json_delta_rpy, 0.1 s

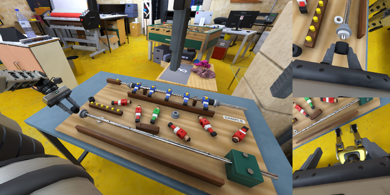R 277 37 417, 0 0 -100, 0 -100 0, 110. L 259 580 71, 14 -70 -70, -98 -20 1, 33. Base. Head 33 39. Camera 112 46 482, 65 42 -63, 54 -84 0

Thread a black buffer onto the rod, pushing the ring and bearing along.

{"left": {"position": {"x": -0.2, "y": 0.1, "z": -0.9}, "grip": 0.21}}
